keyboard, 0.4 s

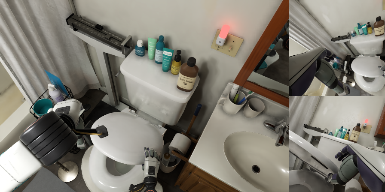R 2 1157 330, -20 67 71, 27 -66 70, 53, tips 16 12 122, 21 80 123, 4 80 123, -12 81 120, -28 82 106. L -175 564 241, 0 100 0, 24 0 -97, 93, tips 15 10 122, 21 -103 119, 4 -105 123, -13 -106 119, -28 -102 98. Camera 1897, 0 86 51, 100 0 0

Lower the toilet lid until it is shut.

R> a12 f99 s38 i4 q4 l9 x6 thumb 0 2 0
